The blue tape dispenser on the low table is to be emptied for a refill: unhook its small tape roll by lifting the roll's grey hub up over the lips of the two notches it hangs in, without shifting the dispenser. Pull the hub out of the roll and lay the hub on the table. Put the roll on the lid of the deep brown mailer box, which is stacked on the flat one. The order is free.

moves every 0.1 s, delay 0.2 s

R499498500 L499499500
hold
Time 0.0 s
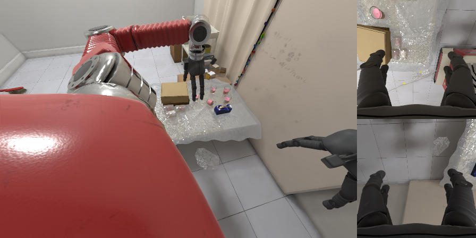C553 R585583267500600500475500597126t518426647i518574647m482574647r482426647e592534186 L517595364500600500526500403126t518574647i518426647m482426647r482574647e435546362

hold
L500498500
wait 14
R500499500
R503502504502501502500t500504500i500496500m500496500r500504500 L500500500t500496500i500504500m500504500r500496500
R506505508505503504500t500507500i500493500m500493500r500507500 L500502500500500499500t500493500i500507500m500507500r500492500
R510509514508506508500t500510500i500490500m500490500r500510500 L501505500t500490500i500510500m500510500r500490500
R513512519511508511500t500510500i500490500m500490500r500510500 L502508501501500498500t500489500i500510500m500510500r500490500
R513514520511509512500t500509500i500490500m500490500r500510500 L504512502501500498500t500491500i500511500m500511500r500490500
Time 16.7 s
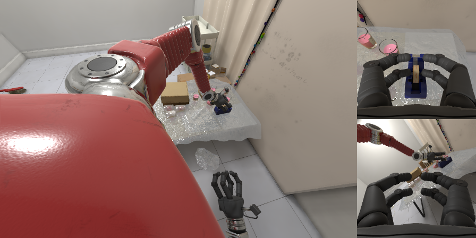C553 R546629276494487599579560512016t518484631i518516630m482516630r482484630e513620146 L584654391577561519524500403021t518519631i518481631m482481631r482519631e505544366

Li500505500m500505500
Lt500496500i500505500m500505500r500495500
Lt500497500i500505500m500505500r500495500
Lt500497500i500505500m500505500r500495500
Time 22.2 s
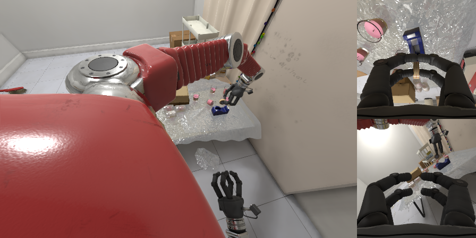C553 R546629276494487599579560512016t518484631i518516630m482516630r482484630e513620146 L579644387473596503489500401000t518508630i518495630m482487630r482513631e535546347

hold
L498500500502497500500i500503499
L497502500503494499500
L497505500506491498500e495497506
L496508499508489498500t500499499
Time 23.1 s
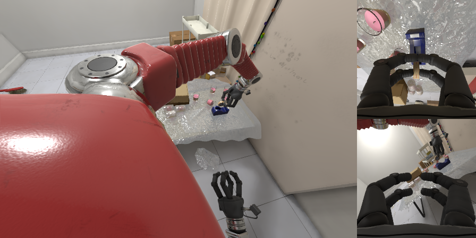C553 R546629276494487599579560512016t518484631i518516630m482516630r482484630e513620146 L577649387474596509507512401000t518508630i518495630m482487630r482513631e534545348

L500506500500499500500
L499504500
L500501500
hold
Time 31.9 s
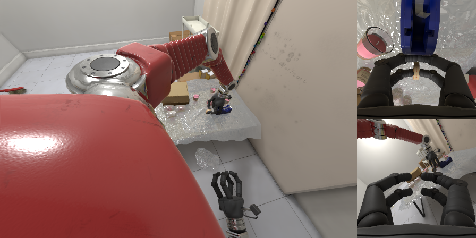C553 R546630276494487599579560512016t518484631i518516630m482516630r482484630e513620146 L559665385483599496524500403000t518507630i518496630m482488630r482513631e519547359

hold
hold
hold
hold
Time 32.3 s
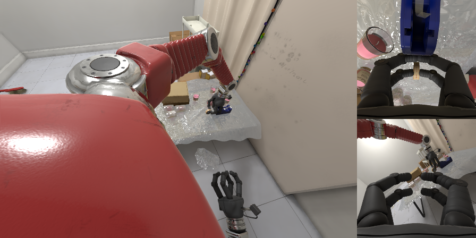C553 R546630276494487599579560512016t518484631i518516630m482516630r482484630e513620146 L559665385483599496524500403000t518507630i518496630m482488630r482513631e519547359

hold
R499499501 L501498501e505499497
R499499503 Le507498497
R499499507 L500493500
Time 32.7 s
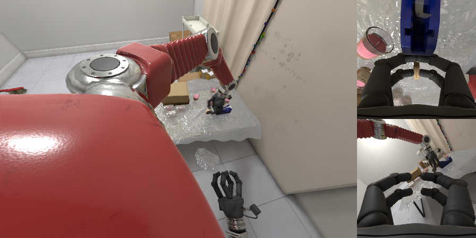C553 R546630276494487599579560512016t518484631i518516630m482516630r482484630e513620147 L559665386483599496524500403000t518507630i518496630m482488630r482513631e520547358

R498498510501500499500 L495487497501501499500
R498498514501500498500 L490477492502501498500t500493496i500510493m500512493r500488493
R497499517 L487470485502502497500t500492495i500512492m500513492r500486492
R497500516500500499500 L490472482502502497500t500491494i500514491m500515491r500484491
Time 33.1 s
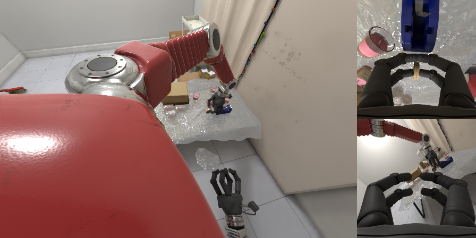C553 R546629279494487599580559513016t518484631i518516630m482516630r482484630e513620149 L558662385484599497523500403000t518507630i518496630m482488630r482513631e519543359

R498499508 L495485489
Lm500516491
L500499500
Lt500494496i500510493m500512493r500488493
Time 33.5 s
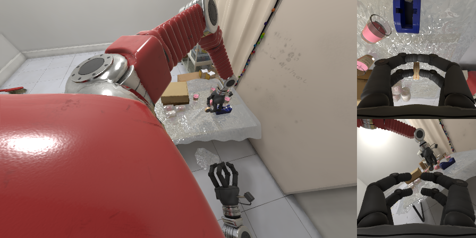C553 R545630285494486599580558513016t518484631i518516630m482516630r482484630e513621155 L555652380488599500521503402000t518507630i518496630m482488630r482512631e514529362

L499498499t500498499i500503498m500506497r500494497
R499499502 L498495495501501499500t500500499i500500499m500503498r500497498
R499499505 L498490488501501498500t500501499
R499499508500500499500 L497484479502502497500t500500499
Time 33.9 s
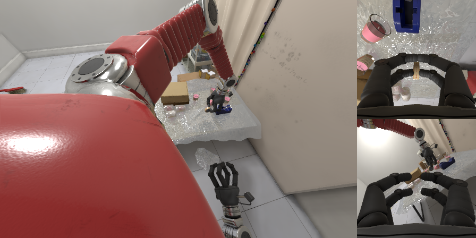C553 R545630285494486599580558513016t518484631i518516630m482516630r482484630e513621154 L554652379487599500521502402000t518507630i518496630m482488631r482513631e514528362

R498499512 L496479471503503496500
R497499516501500498500 L496473464504504495500
R497500520 L494472461503504495500e496465493
R497500524500501498500 L493471458503504495500e487475499
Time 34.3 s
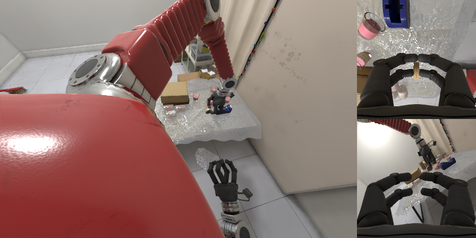C553 R544630289494486599581557513016t518484631i518516630m482516630r482484630e513622160 L554645369493600504518505402000t518509630i518495629m482488630r482513631e515514360

R496500526500501498500 L494473457503504495500e485481501
R495500527500500498500 L495477456503503496500e486490503
R495500526500500497500 L495479455503503496500e492494501
R496500524 L495481454503503495500e493501503
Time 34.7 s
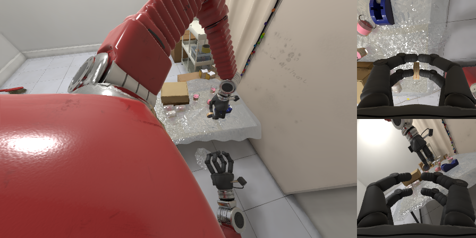C553 R543631299494485599583555513016t518484631i518516630m482516630r482484630e512622168 L552635354500600509512509401000t518509630i518495629m482488630r482513631e510506360

R498499520501500498500 L495481455503503495500e493504505
R498499516 L495484461503503496500t500498500e495511506
R498499512500501499500 L497487467502503497500i500502500e502509502
R498499508 L497491477501502498500e503507501
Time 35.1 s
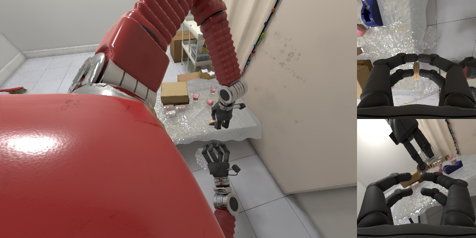C553 R541631310493484598584552514016t518484631i518516630m482516630r482484630e512622179 L550626332508599514508513401000t518509630i518495629m482488630r482513631e506506362

R499498504 L498493486i500502499e503504500
L499497494500500500500e501502501
hold
R499499500
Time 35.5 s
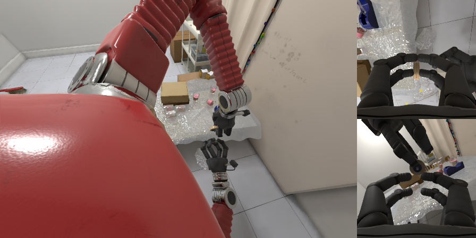C553 R541631313494484599585551513016t518484631i518516630m482516630r482484630e512621182 L549623323511598516506515401000t518508630i518495630m482488630r482513631e507509362

hold
hold
R500498502
R500497506
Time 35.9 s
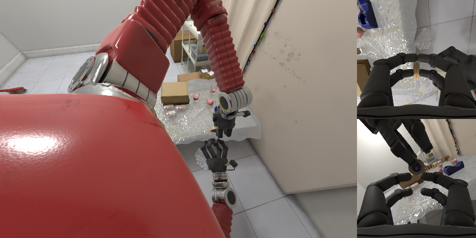C553 R541631313494484599585551513016t518484631i518516630m482516630r482484630e512621182 L549623323511598516506515401000t518508630i518495630m482488630r482513631e507509362

R500496512
R500495517
R500495516
R499496512
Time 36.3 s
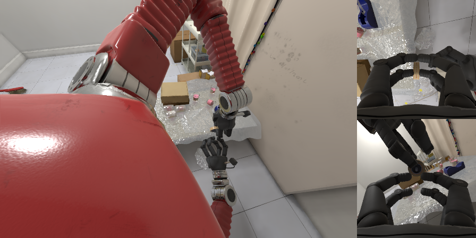C553 R541631317494484599585551513016t518484631i518516630m482516630r482484630e512620187 L549623323511598516506515401000t518508630i518495630m482488630r482513631e507509362

R499497509
R499497507 Li500503499
R500498505
hold
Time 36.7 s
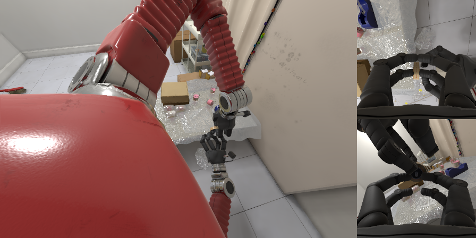C553 R541630321494484599585551513016t518484631i518516630m482516630r482484630e512619190 L549623323511598516506515401000t518508630i518495630m482488630r482513631e507509362

hold
Rt500501500
Rt500504500i500496500m500496500r500504500
Rt500505500i500495500m500495500r500505500
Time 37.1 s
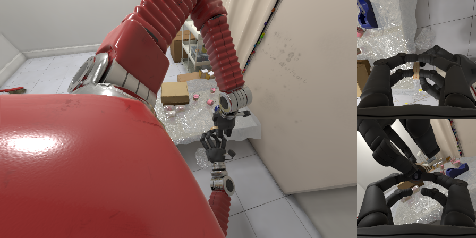C553 R541630323494484599585551513016t518484630i518516630m482516630r482484630e513619191 L549623323511598516506515401000t518508630i518495630m482488630r482513631e507509362

Li500502499
Rt500503500i500495500m500495500r500505500
Rt500503500i500495500m500495500r500505500
Rt500503500i500495500m500495500r500505500
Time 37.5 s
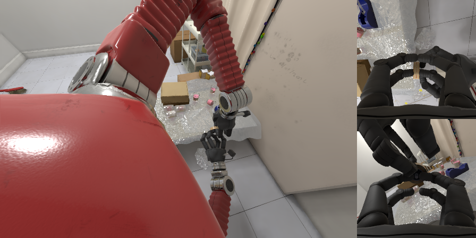C553 R541630323494484599585551513007t518488630i518512630m482512630r482488630e513619191 L549623323511598516506515401000t518508630i518495630m482488630r482513631e507509362

Rt500504500i500499500m500495500r500505500
R499498500t500501499i500497498m500498499r500502499 Lm500504499
Rt500504496i500492494m500493495r500507495
Rt500506495i500486491m500489492r500511492
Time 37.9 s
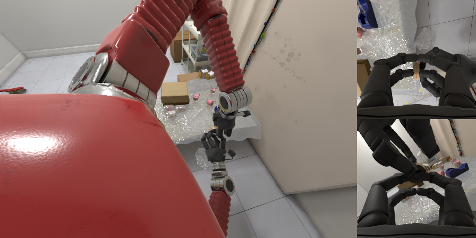C553 R541630323494484599585551513002t518491631i518509631m482507631r482493631e513619191 L549623323511598516506515401000t518508630i518495630m482487630r482513631e507509362

Rt500508494i500486491m500488491r500512491
Rt500508495i500486492m500488492r500512492
hold
hold
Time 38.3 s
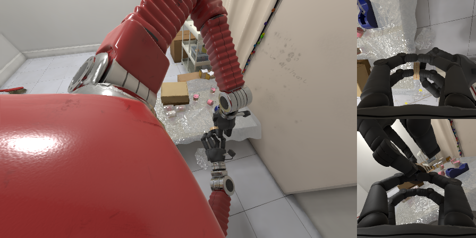C553 R541630323494484599585551513000t518492630i518508630m482506629r482494629e513619191 L549623323511598516506515401000t518508630i518495630m482488631r482513631e507509362

Lt500499499
Lt500502500i500497500m500501499r500499499
Lt500508500i500490500m500497499r500502499
Lt500510500i500486500m500494500r500505500
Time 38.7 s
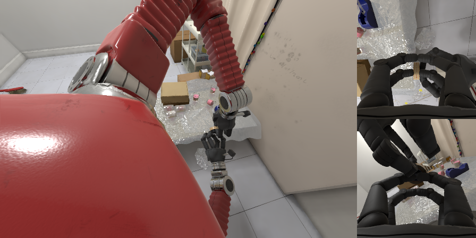C553 R541630323494484599585551513000t518491630i518508630m482506629r482494629e513619191 L549623323511598516506515401000t518508630i518495630m482488631r482513631e507509362

hold
hold
hold
Li500500501
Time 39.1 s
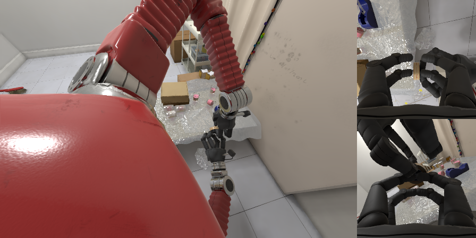C553 R541630323494484599585551513000t518491630i518508630m482506629r482494629e513619191 L549623323511598516506515401019t518518630i518483630m482483630r482517630e507509362

L499497500i500499500m500499500r500501500
L498493499t500504500i500496500m500495500r500505500
L498488499499501500500t500507501i500493500m500492500r500508500
L497486500496506499500t500510501i500490500m500489500r500511500
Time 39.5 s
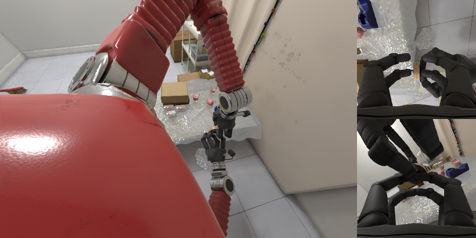C553 R541630323494484599585551513000t518491630i518508630m482506629r482494629e513619191 L549623323511598516506515401021t518519630i518481631m482482631r482518631e507508362

L495487501492511498500t500511501i500489501m500489501r500511501
L493491502490514498500t500508501
L494495503490515498500i500495501
L494496503489515499500
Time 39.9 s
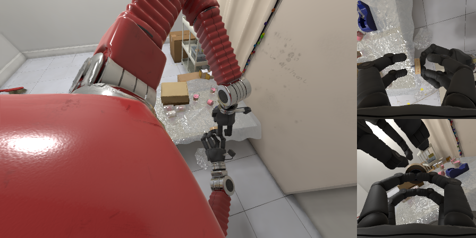C553 R541629323494484599585551513000t518491630i518508630m482506629r482494629e513619191 L548618323514599509498509400040t518529631i518472631m482472631r482528631e498507365

L494496503489515499500
L495497504489515498500
L496498504489515498500
L497499504489515498500
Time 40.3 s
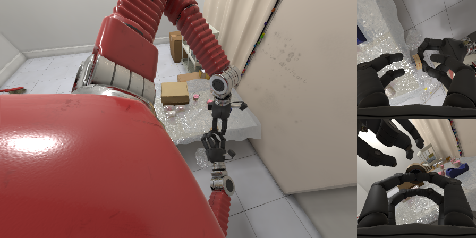C553 R541630323494484599585551513000t518491630i518508630m482506629r482494629e513619191 L546617324516598489476493403050t518533632i518467632m482468632r482532632e483510368

L498500504489515498500
L498502505489516498500
L498502505490516498500
L498502505490515498500
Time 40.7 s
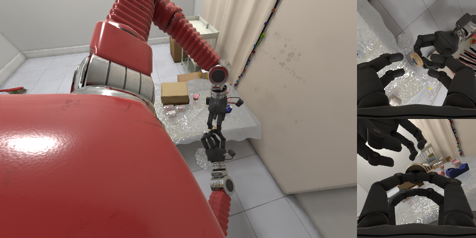C553 R541630323494484599585551513000t518491630i518508630m482506629r482494629e513619191 L544617325514594469455479414050t518533632i518467632m482468632r482532632e472518371

L499502505489515498500
L499503505489516498500
L499504504489516498500
L499506504489516498500
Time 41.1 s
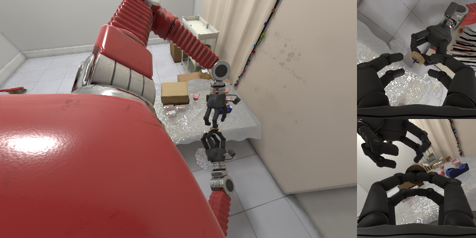C553 R541630323494485599585551513000t518491630i518508630m482506629r482494629e513619191 L544618327508587452436468430050t518533632i518467632m482468632r482532632e470524372

L499508504489515498500
L499508503489515498500
L499508503489515498500
L499509503489515498500
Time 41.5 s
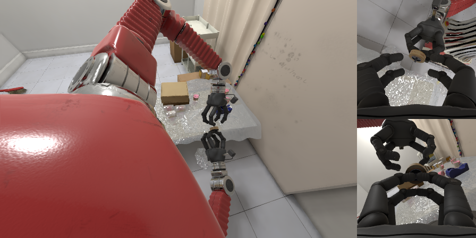C553 R541630323494485599585551513000t518491630i518508630m482506629r482494629e513619191 L543621328496577436420459456050t518533632i518467632m482468632r482532632e482526372

L499508503490515498500
L500506502492512498500
L500503502494508499500
L499501501
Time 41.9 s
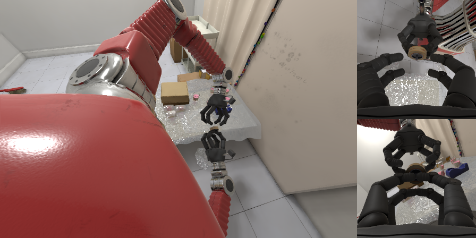C553 R541630323494485599585551513000t518491630i518508630m482506629r482494629e513619191 L542625329484567428412456479050t518533632i518467632m482468632r482532632e491529370

hold
hold
hold
L499501497
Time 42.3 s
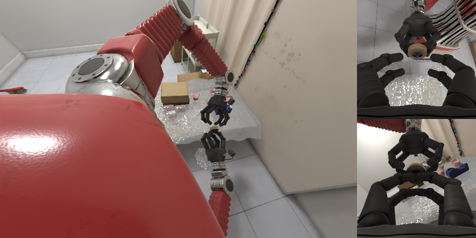C553 R541629323494484599585551513000t518491630i518508630m482506629r482494629e513619191 L542626329479563425411456488050t518533632i518467632m482468632r482532632e495531370

L498502495
L497504493
L496505491
L496505491
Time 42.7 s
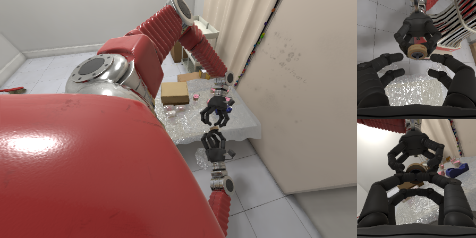C553 R541630323494484599585551513000t518491630i518508630m482506629r482494629e513619191 L542627328479564426411456487050t518533632i518467632m482468632r482532632e496532370

L497503493
hold
hold
L500499500t500498499i500502499m500501499r500499499
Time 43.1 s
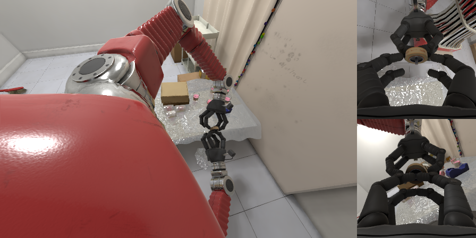C553 R541630323494484599585551513000t518491630i518508630m482506629r482494629e513619191 L541629325479563426411456488050t518533632i518467632m482468632r482532632e496532369

Lt500494499i500505499m500505499r500495499
Lt500491499i500508499m500508499r500492499
Lt500490500i500511500m500511500r500489500
Lt500496500i500511500m500511500r500489500
Lt500497498i500505497m500503498r500497498
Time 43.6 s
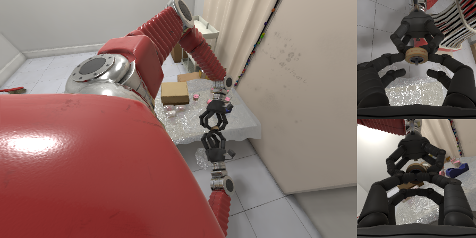C553 R541630323494484599585551513000t518491630i518508630m482506629r482494629e513619191 L541629325479564426411456487041t518528631i518471631m482471631r482529631e496532369

Lt500493496i500511494m500505496r500495496
L499499499t500489494i500514491m500508494r500492494
Li500514493
Lt500487495i500517493m500508497r500492497
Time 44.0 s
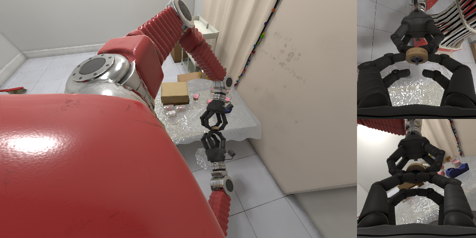C553 R541629323494484599585551513000t518491630i518508630m482506629r482494629e513619191 L541629325479564426411456487036t518526631i518474631m482481628r482519628e496532369

R500499499 Lm500504499r500496499
R500499498 L500498501m500502500r500498500
R500499496 L500498502
R500499494 L499498503
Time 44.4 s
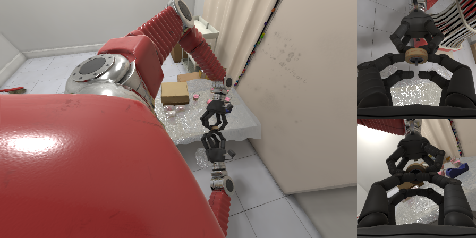C553 R541630323494484599585551513000t518491630i518508630m482506629r482494629e513619191 L541629325479564426411456487035t518525631i518474630m482489625r482511625e496532369

R499499494 L499498502
R499500493 L499498503
R500500491e503504490 L500498504
R500500491e503503490 L500498504
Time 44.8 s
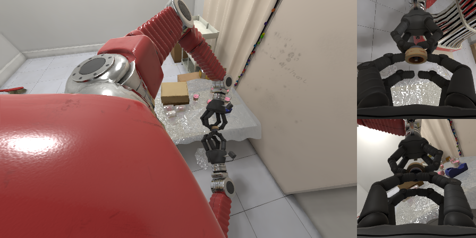C553 R541630321494485599585551513000t518491630i518508630m482506629r482494629e512619189 L541629325479564426411456487035t518525631i518473631m482489625r482511625e496532370

R500499493e501502493 L499498503
R500499495e499501496
Re499501498
R500499498 L500499500
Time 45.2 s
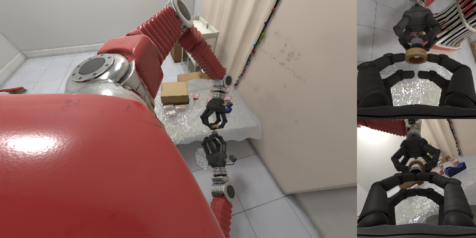C553 R541630317494485599585551513000t518491630i518508630m482506629r482494629e513620185 L540629327479564426411456487035t518525631i518473631m482489625r482511625e495532370

R500498499
hold
hold
L499497505
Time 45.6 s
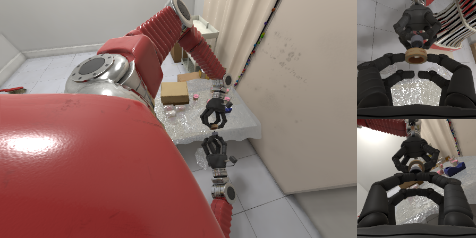C553 R541630316494484599585551513000t518491630i518508630m482506629r482494629e513620185 L540629327479564426411456487035t518525631i518473631m482489625r482511625e495532370

L498496512
L493497522504500500500
L488497531509499501500
L483497536514498502500
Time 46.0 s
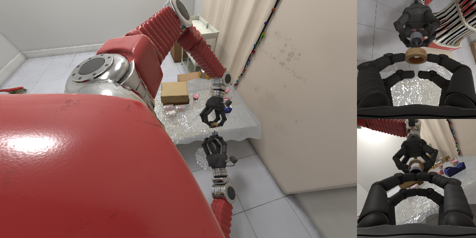C553 R541630316494484599585551513000t518491630i518508630m482506629r482494629e513620185 L539628332479565427411456486035t518525631i518473631m482489625r482511625e493532370

L478499538517497503500
L476499539518497504500
L477499538518498504500
L477499538518498504500
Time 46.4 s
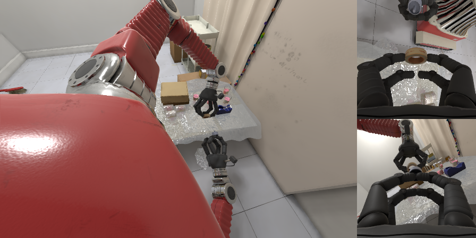C553 R541630316494484599585551513000t518491630i518508630m482506629r482494629e513620185 L530628349479579443414458473035t518525631i518473631m482489625r482511625e481528372

L476499539519498504500
L477499538519498504500
L477499538519498503500
L477498537518498503500
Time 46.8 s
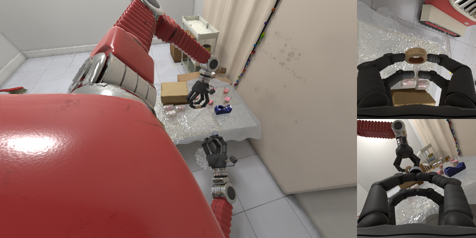C553 R541630316494484599585551513000t518491630i518508630m482506629r482494629e513620185 L522629364476590462417461460035t518525631i518473631m482489625r482511625e471528372

L476499538519497504500
L477499537519497504500
L476499537519497504500
L476499537519498504500
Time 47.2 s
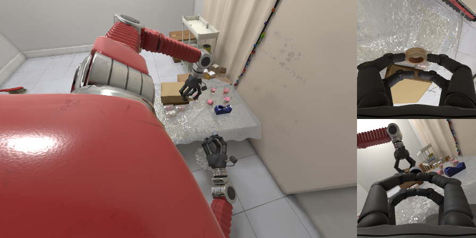C553 R541630316494484599585551513000t518491630i518508630m482506629r482494629e513620185 L512629381473595486420470448035t518525631i518473631m482489625r482511625e455541370

L476499538519498505500
L477498537519498505500e490503496
L476499537519497504500e490502496
L476500537519497503500e490502496
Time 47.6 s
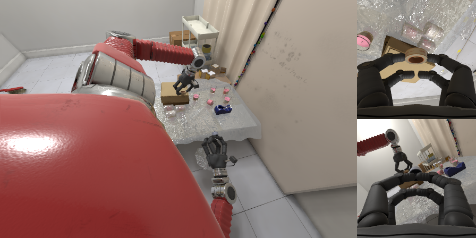C553 R541630316494484599585551513000t518491630i518508630m482506629r482494629e513620185 L500630400467593513424482437035t518525631i518473631m482489625r482511625e445551366

L477501536519498503500
L481506530516499504500
L486511522512499503500
L491516515508499501500
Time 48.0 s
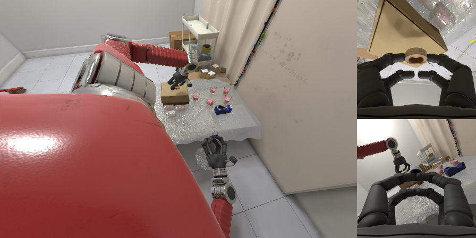C553 R541630316494484599585551513000t518491630i518508630m482506629r482494629e513620185 L492631414463587533427495432035t518525631i518473631m482489625r482511625e442552364

L495518507504499500500
L498516502
L499512501
L500506500e506495503
